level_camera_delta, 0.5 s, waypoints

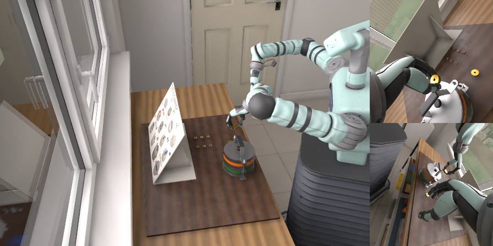R 306 939 1461, -1 100 0, -38 0 -93, 48, tips 13 9 105, 20 69 106, 5 69 105. L 186 957 1224, 0 100 -1, 100 -1 -7, 19, tips 13 -23 105, 20 -55 105, 6 -54 106. Base. Camera 1954, -3 61 80, 100 4 0

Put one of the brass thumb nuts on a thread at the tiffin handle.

R499500499500500500501t500500500m500500500 L503546516501508501485t501491498i499504499m500504498 B500500500
